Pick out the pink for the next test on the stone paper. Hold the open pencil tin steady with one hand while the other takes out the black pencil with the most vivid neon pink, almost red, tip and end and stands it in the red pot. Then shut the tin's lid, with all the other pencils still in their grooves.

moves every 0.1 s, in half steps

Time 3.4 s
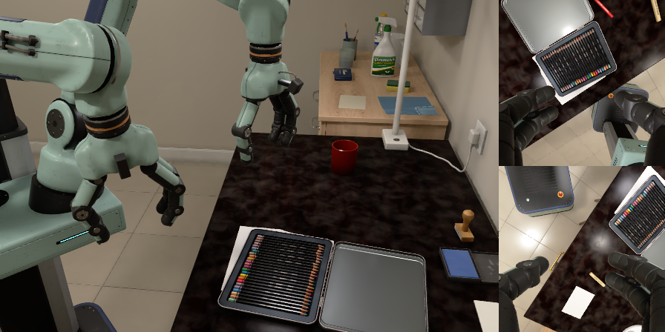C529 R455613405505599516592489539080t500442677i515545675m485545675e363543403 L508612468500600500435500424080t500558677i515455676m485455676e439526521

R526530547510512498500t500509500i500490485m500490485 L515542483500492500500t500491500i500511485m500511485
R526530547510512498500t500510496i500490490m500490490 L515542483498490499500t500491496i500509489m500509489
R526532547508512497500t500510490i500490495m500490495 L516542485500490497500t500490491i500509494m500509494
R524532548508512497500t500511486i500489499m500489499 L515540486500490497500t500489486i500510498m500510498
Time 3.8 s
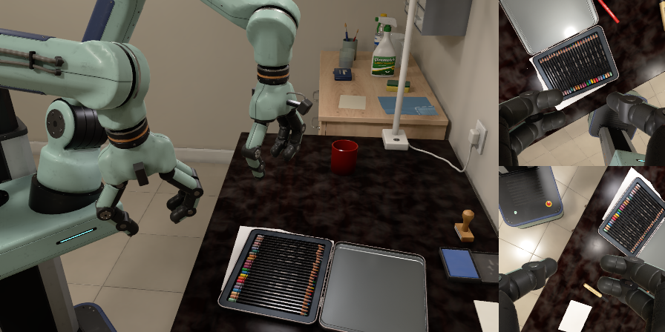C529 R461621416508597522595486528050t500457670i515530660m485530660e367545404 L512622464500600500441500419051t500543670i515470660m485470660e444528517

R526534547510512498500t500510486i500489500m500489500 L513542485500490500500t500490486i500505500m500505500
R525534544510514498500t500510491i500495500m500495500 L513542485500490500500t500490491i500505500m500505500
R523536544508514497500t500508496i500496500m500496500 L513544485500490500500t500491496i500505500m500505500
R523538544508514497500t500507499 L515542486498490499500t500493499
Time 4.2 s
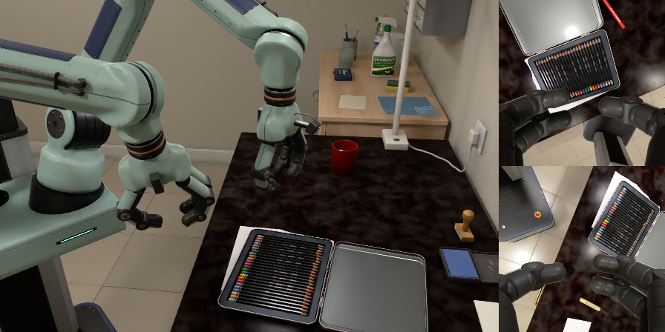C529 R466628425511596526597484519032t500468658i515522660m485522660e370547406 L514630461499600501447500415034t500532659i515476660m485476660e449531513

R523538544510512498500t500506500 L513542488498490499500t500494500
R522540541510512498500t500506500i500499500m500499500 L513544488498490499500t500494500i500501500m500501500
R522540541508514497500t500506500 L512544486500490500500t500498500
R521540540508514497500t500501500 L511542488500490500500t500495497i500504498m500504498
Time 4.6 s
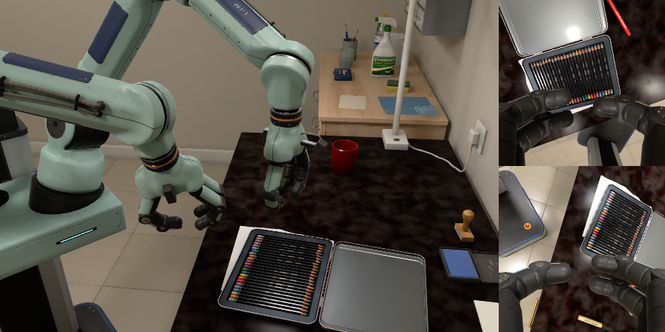C529 R472637435515594532598481507022t500476659i515521660m485521660e374550407 L517641458499600500454500411025t500525659i515478660m485478660e454534508

R521544540510514498500t500502499i500497499m500497499 L511544488498490499500t500498500i500500501m500500501
R521544540511514496500t500501500i500499500m500499500 L512546489498490499500t500498499i500502499m500502499
R521544540511514496500i500499499m500499499 L511544491500490500500t500500501i500498501m500498501
R518544537508514497500t500502500i500501500m500501500 L509544489500488500500t500500501
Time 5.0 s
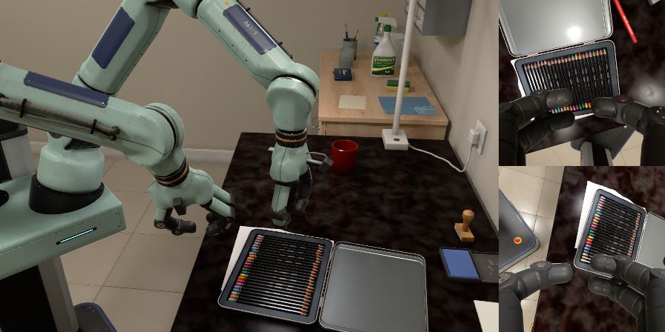C529 R476646443520591537598480496019t500477658i515519660m485519660e378554407 L520650456499600500461500408021t500523658i515479660m485479660e458537504

R519546536508514497500t500501500 L509544489500488497500
R519548536510514498500 L511544491500490497500
R518548534510514498500 L508544491500490500500
R518550534510514498500 L508546491500490500500
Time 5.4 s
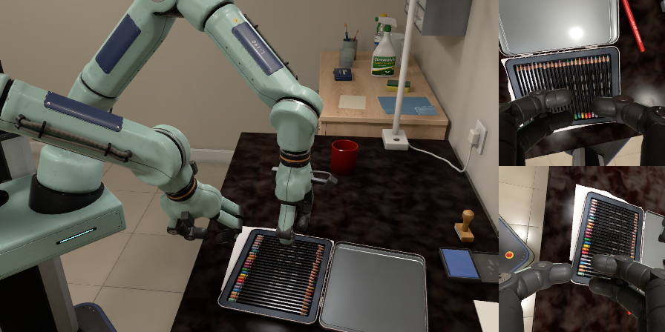C529 R481656451525588540597480485019t500478658i515520660m485520660e383559408 L522660454499600500469500405022t500523659i515478660m485478660e463541500

R518550534511514496500 L508546491500490500500
R516550533511514496500 L508544491
R516550530508514497500 L509546492498496499500e524524491
R515552529 L508546494
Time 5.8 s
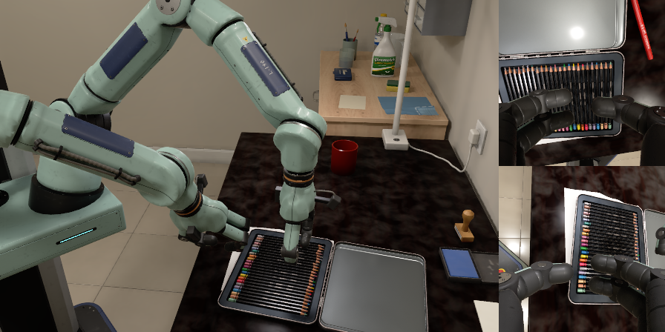C529 R484667458530585543594480474019t500478658i515520660m485520660e387565409 L523670452500600500473500404022t500523659i515478660m485478660e468546496

R515554529 L507546495
R513554522 L504544493
R511550518 L502540494
R508544515 L504536495
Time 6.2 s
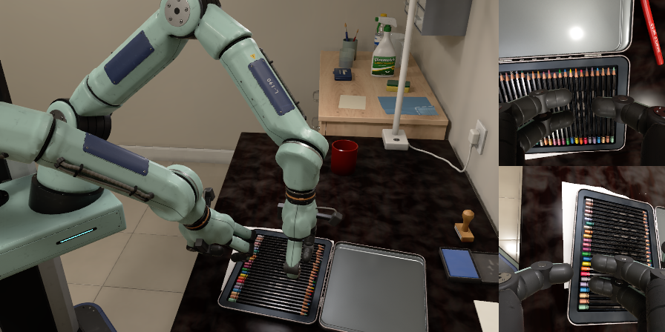C529 R487678463530585543594480474019t500478658i515520660m485520660e393572411 L524679451500600500473500404022t500523659i515478660m485478660e472551494

R507538514 L503530497
R506530511 L503524497
R503524508 L501518498
R503516505 L500512500
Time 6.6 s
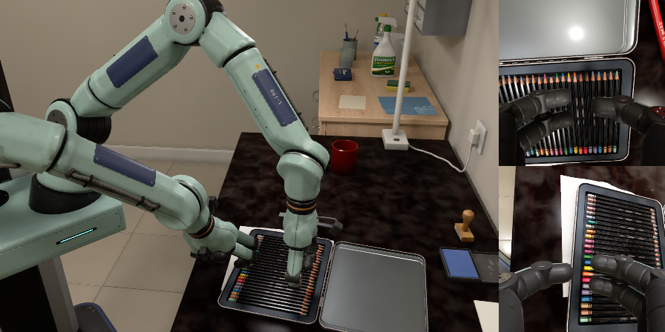C529 R488685465531585543594479474019t500478658i515520660m485520660e396577413 L525684450500600500473500404022t500523659i515478660m485478660e474554492

R500510503 L500508500
R499504502
hold
hold
hold
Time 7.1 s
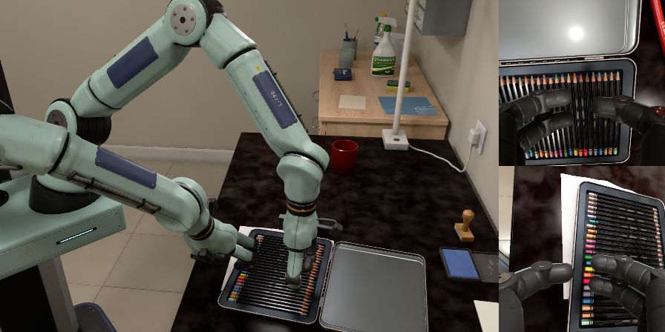C529 R488686465531585543594479474019t500478658i515520660m485520660e396578413 L525685450500600500473500404022t500523659i515478660m485478660e474555492

R502506501
R502514501
R502526501501502498500
R502530501
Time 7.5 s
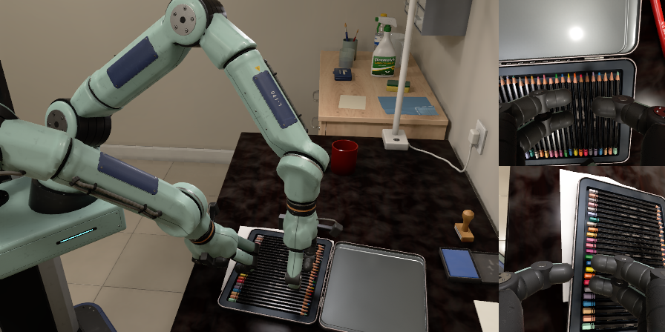C529 R489689465531585543594479473019t500478658i515520660m485520660e397580413 L525685450500600500473500404022t500523659i515478660m485478660e474555492

R499528502
R500520500500500500500
R498512499
R498506499
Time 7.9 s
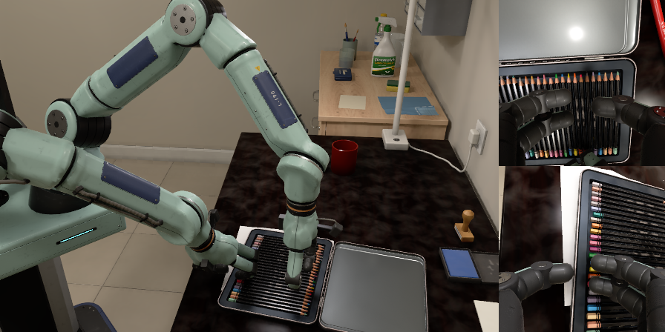C529 R489693466531585543594479473019t500478658i515520660m485520660e398583413 L525685450500600500473500404022t500523659i515478660m485478660e474555492

R500504500
hold
hold
hold
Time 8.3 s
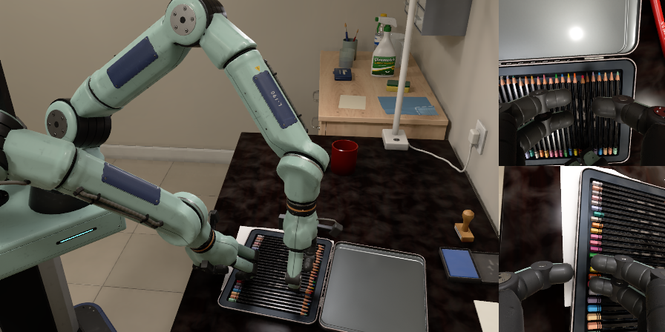C529 R489694466531585543594479473019t500478658i515520660m485520660e398583413 L525685450500600500473500404022t500523659i515478660m485478660e474555492

hold
hold
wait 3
R500502500
hold
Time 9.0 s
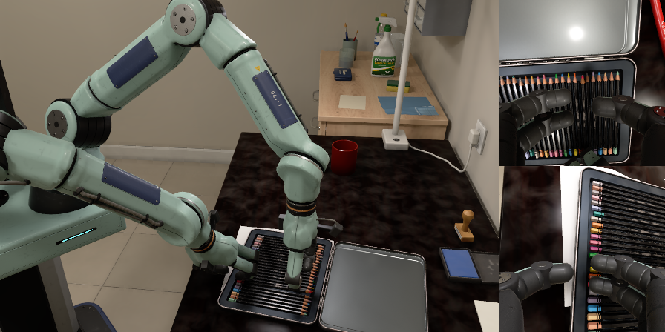C529 R489694466531585543594479473019t500478658i515520660m485520660e398583413 L525685450500600500473500404022t500523659i515478660m485478660e474555492

hold
hold
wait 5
L498506499
L498514496500502500500
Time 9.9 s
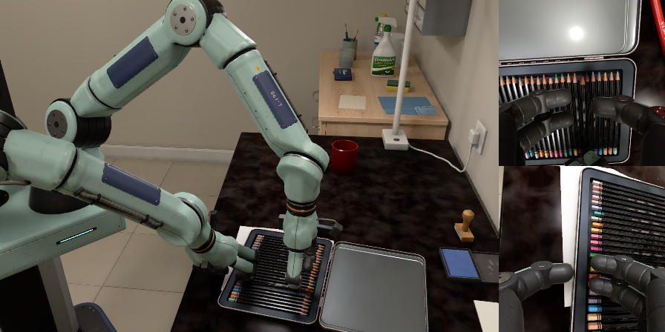C529 R489694466531585543594479473019t500478658i515520660m485520660e398583413 L525685450500600500473500404022t500523659i515478660m485478660e474555491

L498524496500504500500
L498530496500504500500
L497532497
Rt500502500i500499500m500499500 L498530499
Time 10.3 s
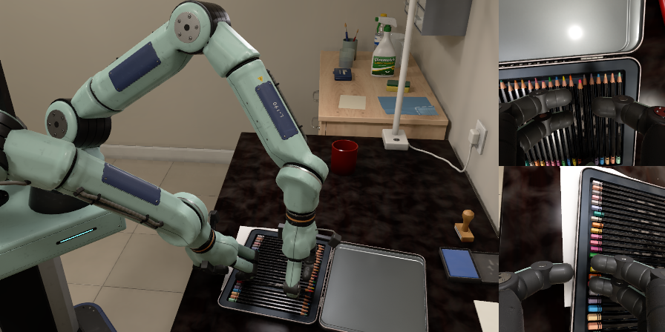C529 R489694466531585543594479473019t500478658i515520660m485520660e398583413 L525691449500600500471500404022t500523659i515478660m485478660e476558489

Rt500505500i500495500m500495500 L500522500
L502514501
Rt500504500i500495500m500495500 L502506501
Rt500498500i500495500m500495500 L500502500
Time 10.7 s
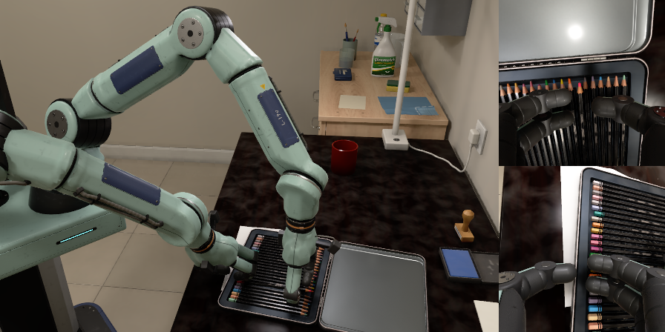C529 R489694466531585543594479473011t500482659i515516660m485516660e398583413 L525694449500600500471500404022t500523659i515478660m485478660e478560488

Rt500498500i500495500m500501500
Ri500495500m500501500 Lt500498500i500502500m500502500
Ri500495500 Lt500494500i500505500m500505500
Rt500501500i500501500m500499500
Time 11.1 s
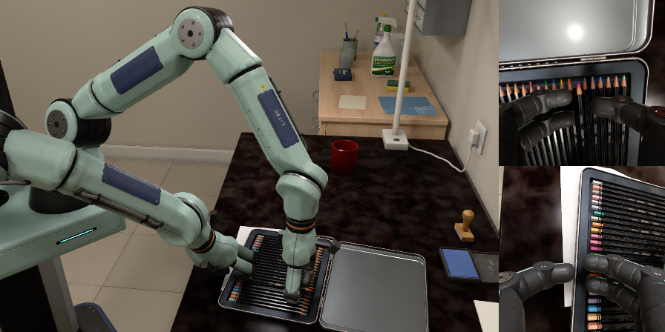C529 R489694466531585543594479473010t500480659i515510660m485515660e398583413 L525694449500600500471500404019t500521659i515480660m485480660e478560488

Rt500503499i500500499m500498499 Li500505500m500505500
Rm500497499 Lt500497500i500505500m500505500
Lt500497500i500505500m500505500
Lt500497500i500505500m500505500
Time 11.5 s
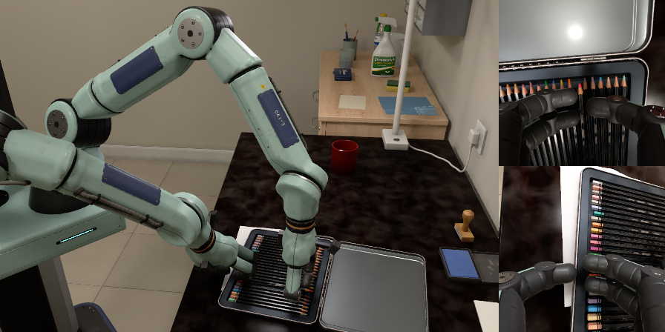C529 R489694466531585543594479473008t500482658i515510659m485515660e398583413 L525694449500600500471500404009t500517659i515485660m485485660e478560488

Rt500502499 Lt500496500i500505500m500505500
Lt500496500i500505500m500505500
Lt500496500i500505500m500504500
Lt500498497i500502498m500502498
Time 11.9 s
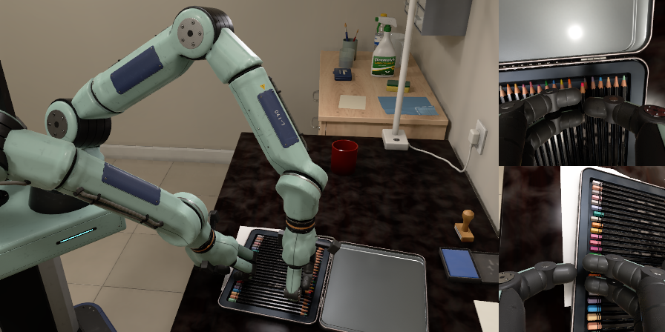C529 R489694466531585543594479473008t500482658i515510659m485515660e398583413 L525694449500600500471500404000t500513660i515491661m485490661e478560488

Ri500499500 Lt500498497m500502497
Lt500495497i500504498m500505497
L503498500
R498498499 L507498498t500494498i500505499m500506498
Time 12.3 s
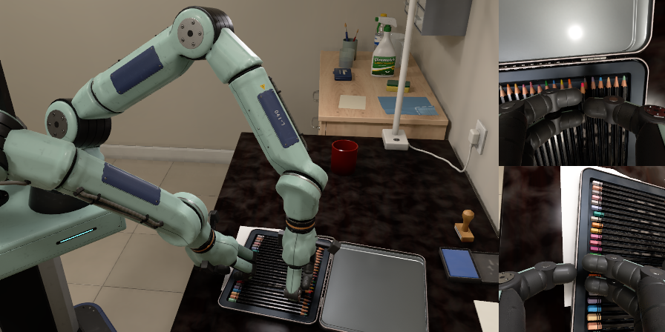C529 R489694466531585543594479473007t500482658i515509659m485515660e398583413 L525694449500600500471500404000t500513658i515491660m485490660e478560488

L514496496t500494497i500505498
L521494494t500493496m500507496
R500500500 L526492491i500506497
Rm500497499 L535490488
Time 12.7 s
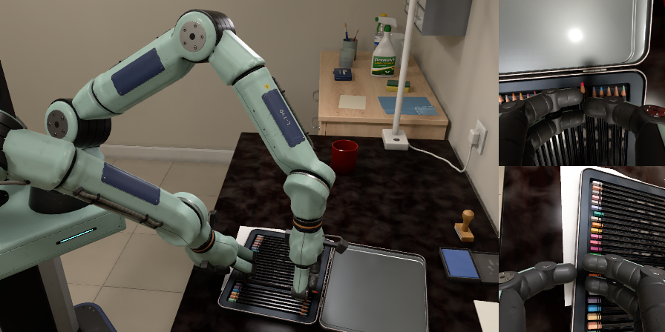C529 R489694465531585543594479473007t500482658i515509659m485515660e398583413 L528693448500600500471500404000t500513659i515492660m485491661e479562488

L543480487t500492495m500508495
Rt500502500 L549466487
L552442487501500498500t500491494i500507496e504506501
L555424492503498497500
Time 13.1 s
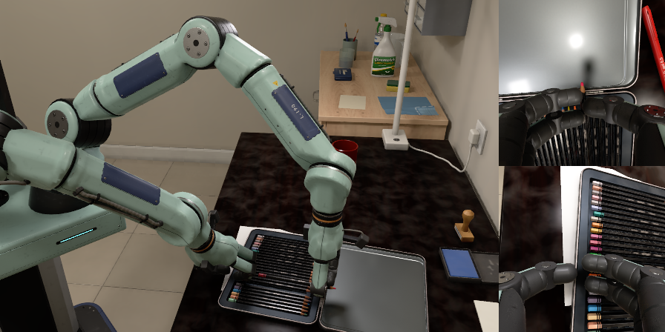C529 R489694465531585543594479473007t500483659i515509659m485515660e398583413 L539686445500600500471500404000t500513659i515492660m485491660e480565487

L551420518505488491500
L544428547509476484500t500490494i500508496m500509495
L539438571510472480500
L535446584512474481500t500489493i500509495m500510494
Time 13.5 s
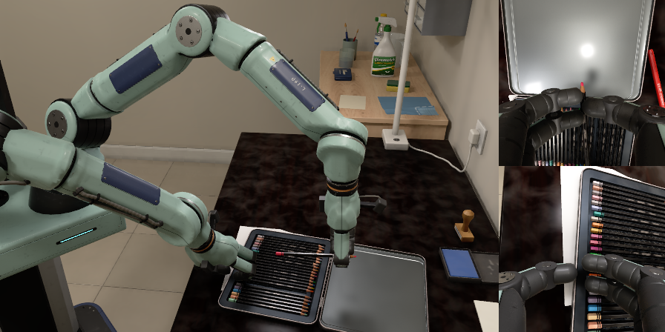C529 R489694465531585543594479473007t500483659i515509659m485515660e398583413 L549671454510599506485507401000t500513659i515492660m485492660e476558489

L533456593510476482500
L532462594509478484500t500488492
L529466597510478485500
L528470599509480487500t500487492i500510494m500511494
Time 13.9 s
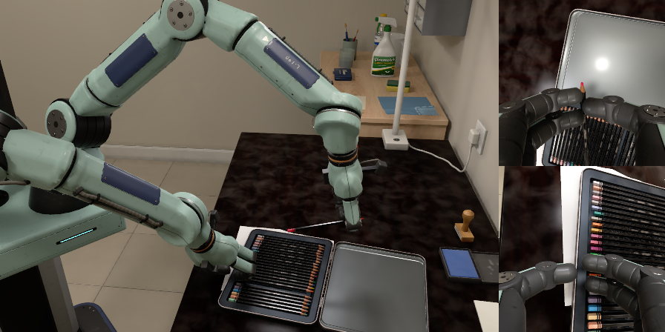C529 R489694466531585543594479473007t500483659i515509659m485515661e398583413 L556662474519597515503515401000t500512659i515492660m485492660e472551494

L525472599509480487500
L524474603509480487500e489482530
L522476602508480485500e492484530
L522476602508482485500e490486526
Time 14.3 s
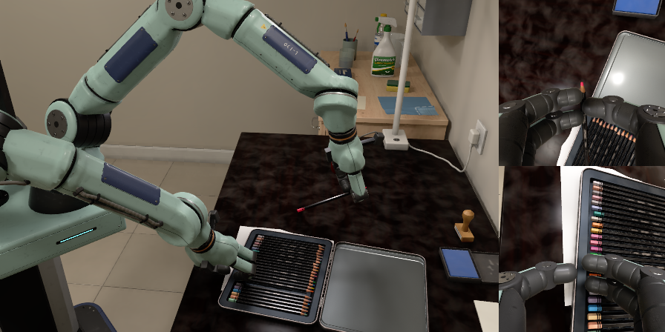C529 R489694465531585543594479473007t500483659i515509659m485515661e398583413 L562656496526594523519519404000t500512659i515492660m485492660e469547501

L522478602509482487500e493492520
L522478602509480487500
L522480602509480487500
L519480602509480484500
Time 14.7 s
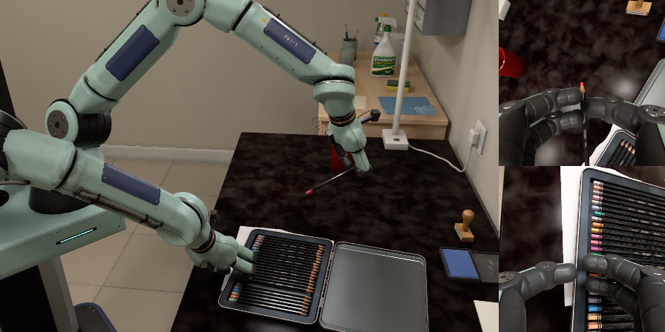C529 R489694465531585543594479473007t500483659i515509659m485515661e398583413 L567652518531589533534522408000t500512659i515492660m485492660e468546505

L519478602509480484500
L519478602509478484500
L521480601512474481500
L519480599513472479500
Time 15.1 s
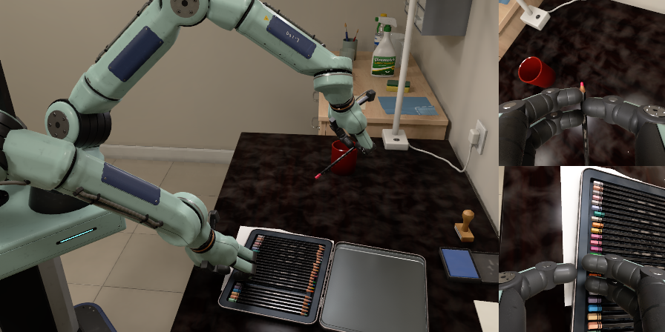C529 R489694466531585543594479473007t500483659i515509659m485515661e398583413 L571648540535583544551522417000t500512659i515492660m485492660e469547507

L516480600513470479500
L515482601513470479500
L514484603513470479500e523524499
L512484604513470479500
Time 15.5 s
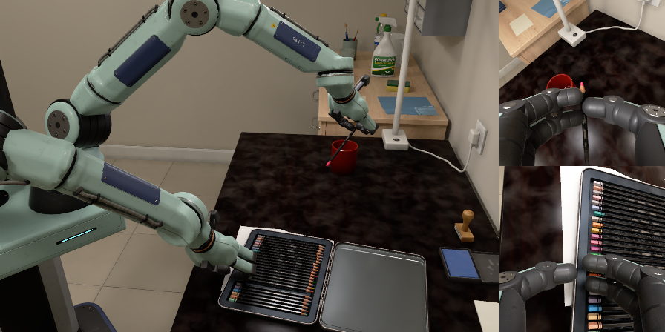C529 R489694465531585543594479473007t500483659i515509659m485515661e398583413 L574644559536575556569520430000t500512659i515492660m485492660e473551506

L511484606514470478500
L511486603514472478500
L511486603513472479500
L508486606513472479500
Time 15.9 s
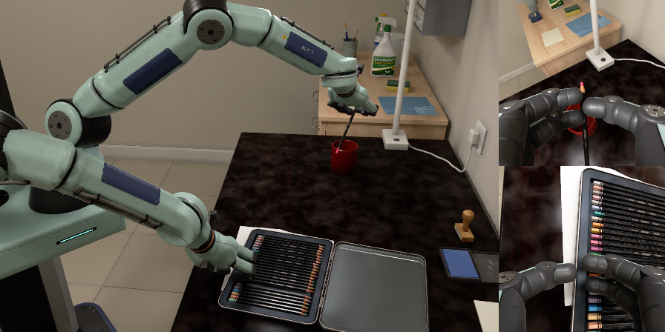C529 R489694465531585543594479473007t500483659i515509659m485515661e398583413 L577640581533564570585513448000t500512659i515492660m485492660e480559507

L506488599512474481500m500512493
L506492588512476481500
L505494573509480484500
L502496558508484488500
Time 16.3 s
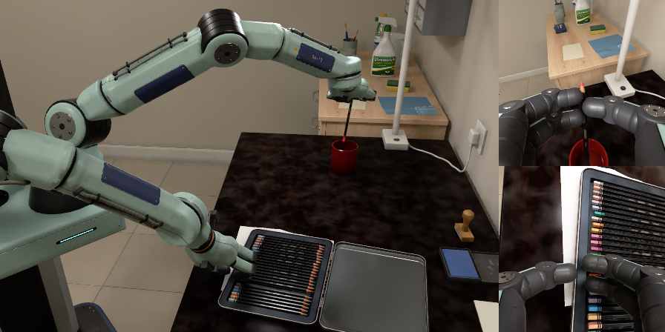C529 R489694465531585543594479473007t500483659i515509659m485515661e398583413 L578638603525553581595504468000t500512659i515492660m485492660e486569510

L501496538505490491500
L501496523504494495500
hold
L500498503
